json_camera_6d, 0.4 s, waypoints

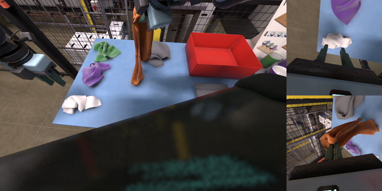R -3 -252 306, -31 -32 90, 25 88 40, 5. L -350 -53 383, 1 45 89, 100 8 -5, 40. Base. Head -17 63. Camera 490, 0 -45 -89
{"right": {"position": [-0.003, -0.252, 0.306], "rotation": [0.920, -0.343, 0.191, 0.246, 0.882, 0.401], "gripper": 0.005}, "left": {"position": [-0.350, -0.053, 0.383], "rotation": [0.091, -0.888, 0.450, 0.996, 0.076, -0.051], "gripper": 0.040}, "base": [0.000, 0.000, 0.000], "head": [-0.302, 1.099]}

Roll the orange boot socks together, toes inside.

{"right": {"position": [-0.004, -0.277, 0.253], "rotation": [0.862, -0.439, 0.253, 0.223, 0.778, 0.587], "gripper": 0.002}, "left": {"position": [-0.350, -0.053, 0.383], "rotation": [0.091, -0.889, 0.450, 0.996, 0.077, -0.051], "gripper": 0.040}, "base": [0.000, 0.000, 0.000], "head": [-0.302, 1.099]}
